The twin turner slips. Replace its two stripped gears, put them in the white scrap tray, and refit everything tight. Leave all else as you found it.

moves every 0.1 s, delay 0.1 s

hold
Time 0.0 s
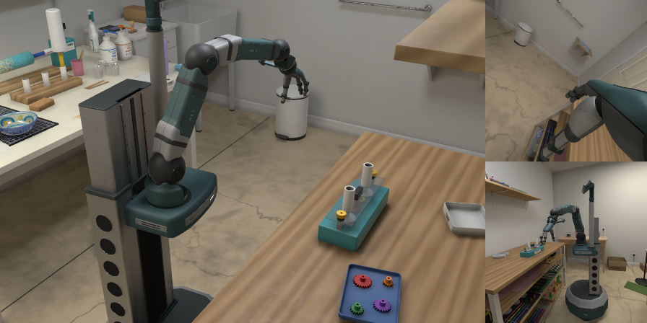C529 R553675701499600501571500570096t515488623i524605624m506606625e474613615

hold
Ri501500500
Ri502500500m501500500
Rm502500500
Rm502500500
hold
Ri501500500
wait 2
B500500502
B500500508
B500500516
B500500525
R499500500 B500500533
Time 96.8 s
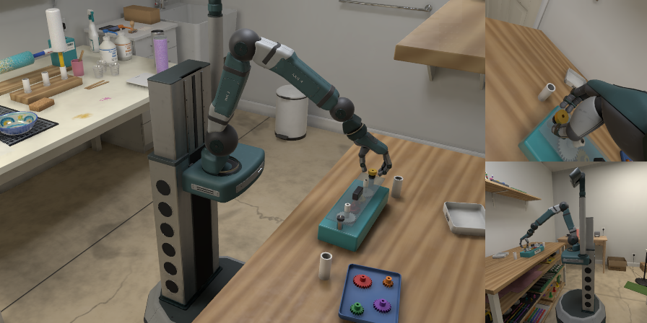C529 R610702606505600509592499460034t515522625i524571625m506572625e506606630

R495501496523533485500t500506500i500496500m500495500
R497501497514520489500t500505500i500495500m500494500
R499500498503505497500t500505500m500494500
R502499500492489506500t500502499i499500500m500499499
R503498502484477512500t501507498i499499499m500498498
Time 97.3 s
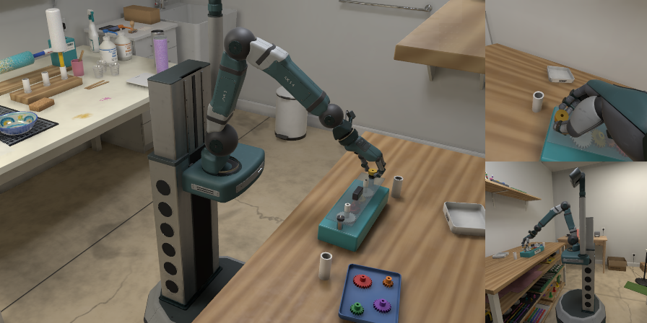C529 R609702605526593527572500431022t515528625i524566626m506565626e503605631

R504498503480471513500t501512496i499496498m500496497
R503498504479468511500t500514496i500495499m500495498
R503498504478467509500i500495499m500495498
R502498505478467506500
R501498505477468502500i499495499
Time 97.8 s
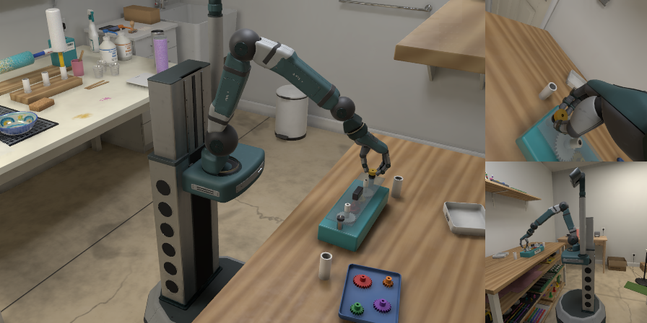C529 R610701606500600500596500473020t516530624i524566625m506565625e506606630

R500499505478470500500
R500499503485481500500
hold
R500499501499499500500
hold
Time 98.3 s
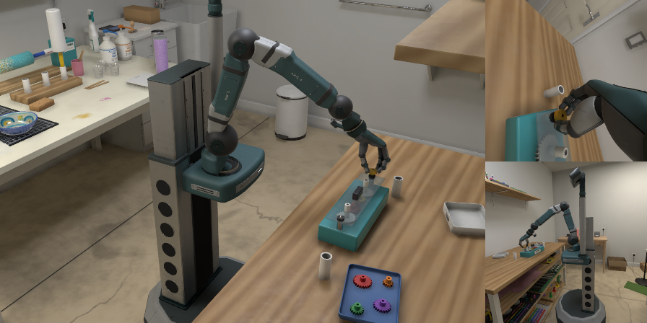C529 R610701606504596471599500514020t515530624i524566625m506565625e505606632

hold
R501494500
R501488500
R500481503501500500500
R502477507502501500500
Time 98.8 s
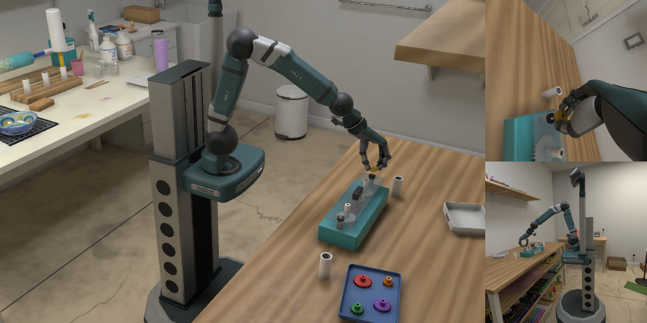C529 R610698606504596471599500514020t515530624i524566625m506565625e504605632

R505485514503501499500
R508500520505501499500
R511516528506502500500
R513527534508502500500
R514535536508502499500
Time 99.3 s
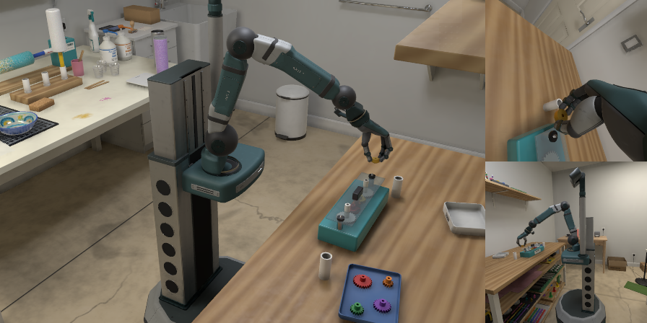C529 R614697617504598479599498512020t515530624i524566625m506565625e504605633

R513538535508502499500
R510541530507502500500
R507542522505501500500
R504538513
R502531507502500499500
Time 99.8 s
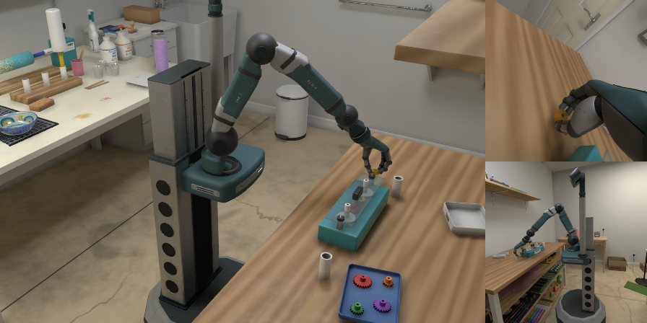C529 R620718631504599490600497508020t515530624i524566625m506565625e519610634

R501521503
R500513501t500509498i499496499m500496499
R499506501500500500500t500503500i500499500m500499500
Rt500499500i500501500m500501500
R500500500t500497500i500503500m500503500
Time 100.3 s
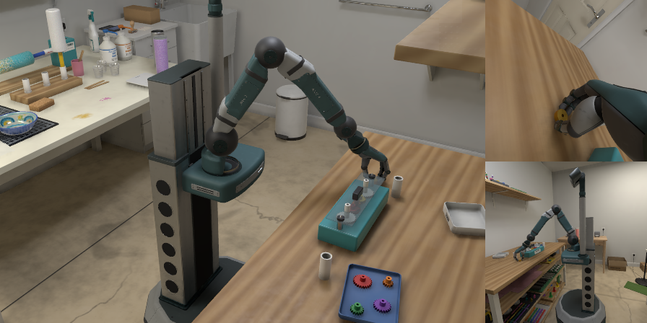C529 R620726633504599491600496508021t515529625i524566625m506566625e526613634

Rt500495500i500505500m500505500
Rt500491500i500508500m500508500
Rt501493500i500505500m500505500
Ri500502500
hold
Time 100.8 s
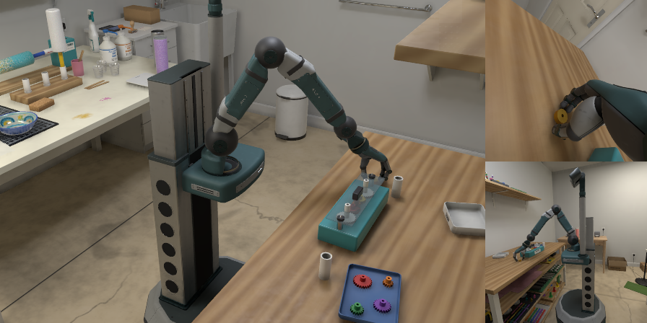C529 R620726633504599491600496508037t515521625i524574625m506573625e526613634

hold
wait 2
R500494500
R500487500
R499475499
R498465496500501500500
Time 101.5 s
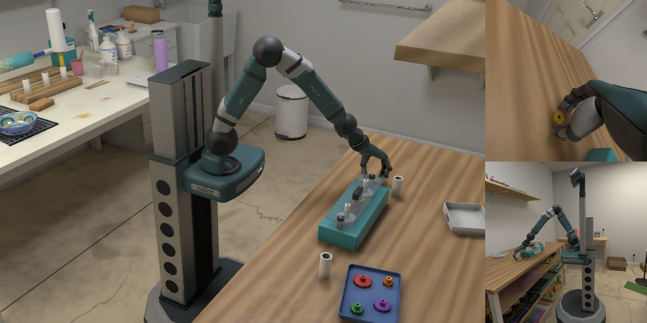C529 R620724633505599491600496508038t515520624i524573625m506573625e524612634

R495456489501503500500
R491452481501506501500t500502500
R485457469502509501500t500506500i500498500m500498500
R481467460502512501500t500503500i500497500m500497500
R478478453502514501500t500505499
